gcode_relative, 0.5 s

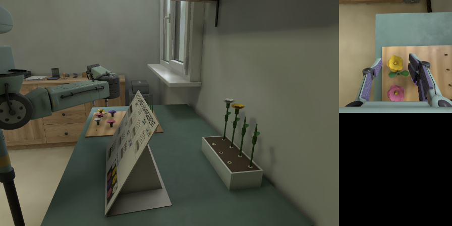R 418 693 89, 1 47 -89, 100 -3 0, 66. Base. Camera 565 -708 465, 20 93 -31, 98 -21 2

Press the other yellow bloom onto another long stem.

G91 G1 X-1.9 Y1.5 Z-6.0
